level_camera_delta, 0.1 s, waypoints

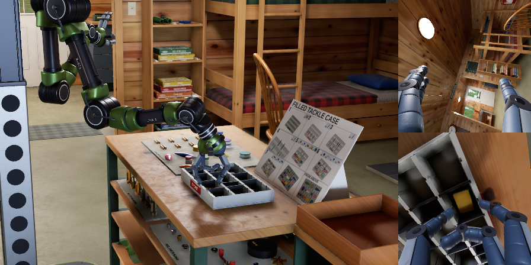R 45 661 1868, -2 100 -1, -100 -2 -2, 17, tips 0 -28 146, 12 35 147, -12 -22 98. L -422 285 2961, 35 -29 89, 10 96 27, 126, tips 0 75 145, 12 -74 147, -12 -74 147. Base. Camera 718, 0 26 97, 100 -1 0

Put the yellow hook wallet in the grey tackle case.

R502498500500500500511t500486500i500493500m500500500 L501500500i500500500m500500500 B500500500
